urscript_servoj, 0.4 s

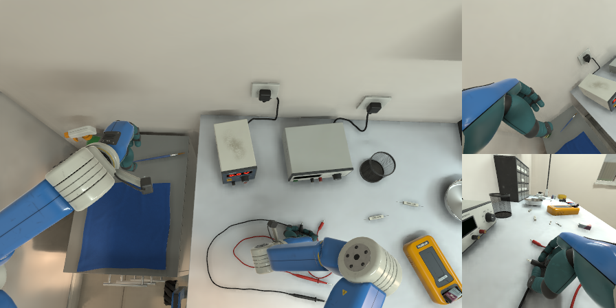R joints 85 53 -129 117 -132 87 37, 482 -338 758, 57 -16 -81, -28 -96 0, 6, tips 18 32 106, 18 63 107, 6 43 74. L joints 101 53 -55 90 77 -97 57, 604 91 1222, 0 0 -100, -100 0 0, 35, tips 15 -21 125, 21 -70 126, 4 -71 125. Torso joints 558. Base. Camera 377 -113 1893, 31 0 -95, -3 -100 -1
servoj([1.4859, 0.9251, -2.2450, 2.0359, -2.3069, 1.5130, 0.6484]) # right
rq_move(239) # right
set_thumb([0.018, 0.032, 0.106]) # right
set_index([0.018, 0.063, 0.107]) # right
set_middle([0.006, 0.043, 0.074]) # right
servoj([1.7541, 0.9207, -0.9617, 1.5734, 1.3359, -1.6917, 0.9911]) # left
rq_move(163) # left
set_thumb([0.015, -0.021, 0.125]) # left
set_index([0.021, -0.070, 0.126]) # left
set_middle([0.004, -0.071, 0.125]) # left
set_torso([0.558])
set_base([0.000, 0.000, 0.0000])

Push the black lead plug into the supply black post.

servoj([1.4820, 0.9229, -2.2457, 2.0282, -2.3078, 1.5087, 0.6459]) # right
rq_move(231) # right
set_thumb([0.017, 0.029, 0.107]) # right
set_index([0.017, 0.063, 0.107]) # right
servoj([1.7544, 0.9177, -0.9631, 1.5684, 1.3349, -1.6908, 0.9889]) # left
rq_move(231) # left
set_thumb([0.015, -0.034, 0.124]) # left
set_index([0.021, -0.057, 0.125]) # left
set_middle([0.004, -0.059, 0.125]) # left
set_base([0.000, 0.000, 0.0005])
